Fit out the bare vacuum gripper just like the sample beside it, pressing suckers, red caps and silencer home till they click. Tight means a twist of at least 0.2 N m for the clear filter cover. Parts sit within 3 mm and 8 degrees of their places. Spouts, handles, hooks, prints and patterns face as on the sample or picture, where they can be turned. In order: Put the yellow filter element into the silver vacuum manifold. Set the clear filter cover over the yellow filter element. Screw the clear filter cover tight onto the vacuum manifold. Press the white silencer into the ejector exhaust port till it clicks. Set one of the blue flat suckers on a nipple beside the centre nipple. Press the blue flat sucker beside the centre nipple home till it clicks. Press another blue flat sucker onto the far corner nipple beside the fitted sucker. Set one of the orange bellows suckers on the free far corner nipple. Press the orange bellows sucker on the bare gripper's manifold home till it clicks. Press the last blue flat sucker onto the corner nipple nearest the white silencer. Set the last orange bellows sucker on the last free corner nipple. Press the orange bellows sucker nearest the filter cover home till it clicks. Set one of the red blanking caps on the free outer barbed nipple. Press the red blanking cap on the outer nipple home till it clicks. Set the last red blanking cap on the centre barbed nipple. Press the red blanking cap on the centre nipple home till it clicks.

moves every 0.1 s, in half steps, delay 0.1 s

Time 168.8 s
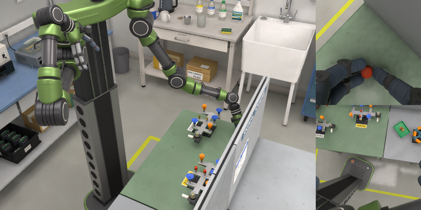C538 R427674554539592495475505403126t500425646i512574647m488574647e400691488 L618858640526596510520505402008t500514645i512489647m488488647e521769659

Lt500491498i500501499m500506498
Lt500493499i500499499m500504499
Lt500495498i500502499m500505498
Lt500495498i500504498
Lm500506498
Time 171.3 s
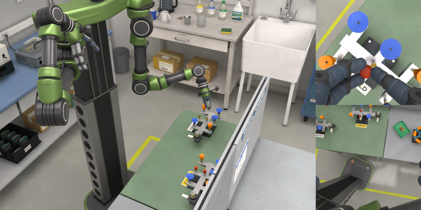C538 R427674554539592495475505403126t500425646i512574647m488574647e400692488 L563819653524597511510508401005t500511645i512489646m488488647e463780663

L443554515
L466552510
L483538506
L493522504
hold
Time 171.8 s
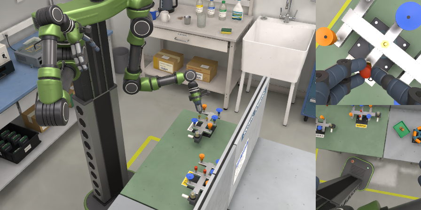C538 R427674554539592495475505403126t500425646i512574647m488574647e401692488 L555827655524597511509509401005t500511645i512489646m488488647e455779662

hold
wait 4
L502498503
hold
hold
hold
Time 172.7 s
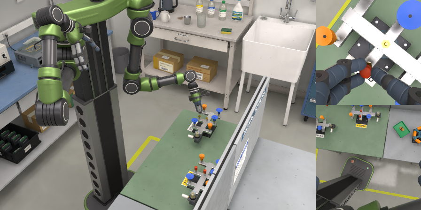C538 R427674554539592495475505403126t500425646i512574647m488574647e401692488 L555828655524597511509509401005t500511645i512489646m488488647e455779662

L499508503501500502500
L499514503
L499520503502500503500
L499522503
L501522502
L499520503
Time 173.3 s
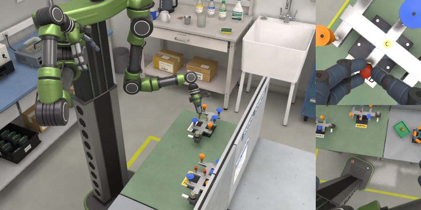C538 R427674554539592495475505403126t500425646i512574647m488574647e401692488 L555831655522597512509510401005t500511645i512489646m488488647e456779662

L498514501
hold
hold
hold
Lt500495498i500504498m500506498
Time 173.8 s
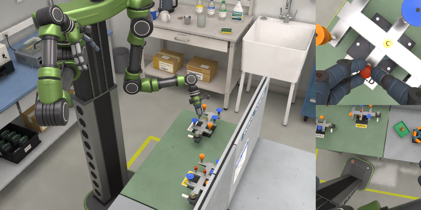C538 R427674554539592495475505403126t500425646i512574647m488574647e400692488 L555833655522597512509510401005t500511645i512489646m488488647e455779663

Lt500498499i500501499m500502499
Lt500501500i500499500m500499500
L499500503t500502500i500498500m500498500
Lt500503500i500496500m500497500
Lt500504500i500495500m500496500
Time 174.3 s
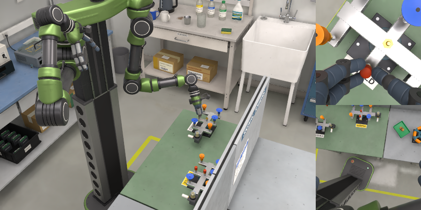C538 R427674554539592495475505403126t500425646i512574647m488574647e401692488 L555833655522597512509510401009t500513646i512487646m488487647e455779663

Lt500506500i500493501m500494500
Li500496501m500496500
hold
hold
L499498503i500501500
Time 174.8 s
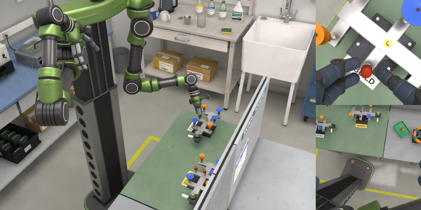C538 R427674554539592495475505403126t500425646i512574647m488574647e401692488 L555833655522597512509510401021t500519646i512481647m488481647e455779663

L500490504496500505500m500501500
L502482506494500509500
L502474511491500513500
L503474517490500514500
L503480524491500513500
L502488529492500510500
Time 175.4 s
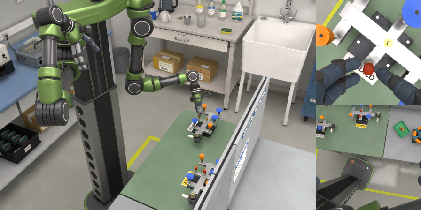C538 R427674554539592495475505403126t500425646i512574647m488574647e401692488 L555830656516598508508507401020t500519646i512482647m488482647e459780662

L502498529
L500508526498498504500
L499516517
L499520510
L500520504
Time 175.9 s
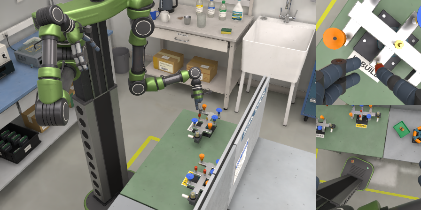C538 R427674554539592495475505403126t500425646i512574647m488574647e400692488 L556830661512599504509503400020t500519645i512482647m488482647e463780661

L500526504
L500528504
L502532506
L502534506t500503502
L501536509t500504503
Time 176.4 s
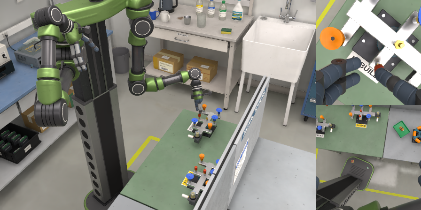C538 R426674554539592495475505403126t500425646i512574647m488574647e401692488 L556831660513599503508502400017t500517643i512482647m488482647e464780661

L501536509
Lt500506505
hold
Lt500507506
Lt500508506
hold
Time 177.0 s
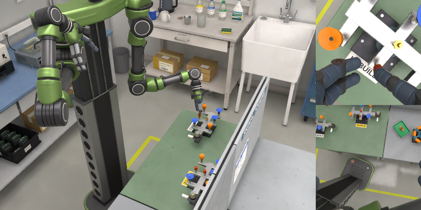C538 R426675554539592495475505403126t500425646i512574647m488574647e402691488 L556831660513599502508501400017t500516643i512482647m488482647e464780661

L501526509t500514505i500496500m500496499
L503506508t500515505
L507482503511506498500t500516505
L510454494518516491500t500515504m500498500
L517434482526532481500t500512502
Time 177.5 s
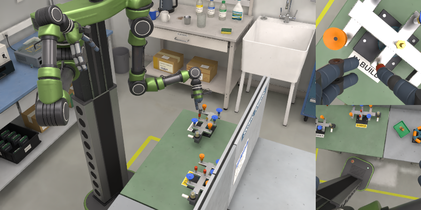C538 R427674555539592495475505403126t500425646i512574647m488574647e402692488 L556829661512599504507503400031t500527648i512479647m488479646e464781662

L517422475534548471500t500497498
L521430470538560467500t500492497
L527442469540566466500t500491497
L535456466541570467500
L540468466540572470500
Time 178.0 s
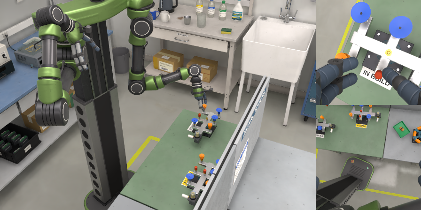C538 R426674554539592495475505403126t500425646i512574647m488574647e400692488 L561816656536591519475529408029t500525646i512478647m488478646e462780664

L542480466540574473500
L541486467539574475500
L539492468538574478500
L536496468538576481500
L536500468539576483500
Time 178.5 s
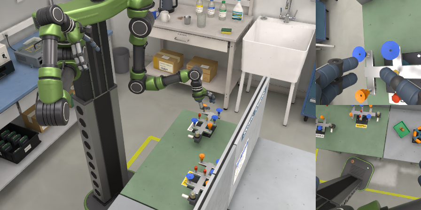C538 R427674554539592495475505403126t500425646i512574647m488574647e400692488 L571812648562577517443558442028t500524646i512478647m488478646e465781665

L537502469538578485500
L538504471538578485500
L537506472537578488500
L537506472537578491500
L537506472539578494500
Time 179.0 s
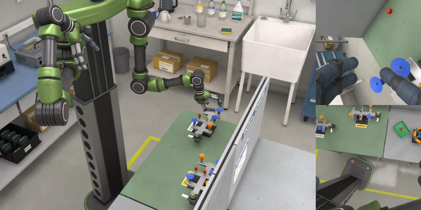C538 R427674554539592495475505403126t500425646i512574647m488574647e400692488 L578812642573568501432573491028t500524646i512478647m488478646e468781665

L538506474539578494500
L536510475538578497500
L538510474539578499500
L539512475540578500500
L541512474542578502500
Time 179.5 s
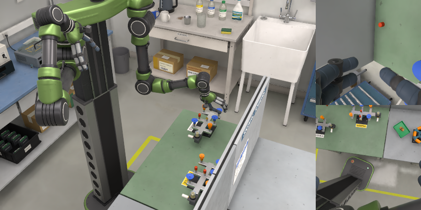C538 R427674554539592495475505403126t500425646i512574647m488574647e400692488 L587814635569569477448569551028t500524646i512478647m488478646e478781663

L539516475541578505500
L540518473542576507500
L540520473543576508500
L540522473543574508500
L541526474544574510500
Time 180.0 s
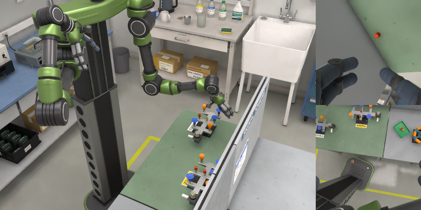C538 R427674554539592495475505403126t500425646i512574647m488574647e400692488 L594817630552579467480549585028t500524646i512478647m488478646e488780659

L539534475547574511500
L539540475547574511500
L539548475548572512500
L538556478545568512500
L538564478537554510500
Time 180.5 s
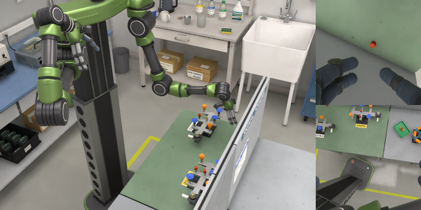C538 R427674554539592495475505403126t500425646i512574647m488574647e400692488 L602825624529592474525519595028t500524646i512478647m488478646e501777654

L538572481523534507500
L536574482
L534574483
L528568485
L523558488
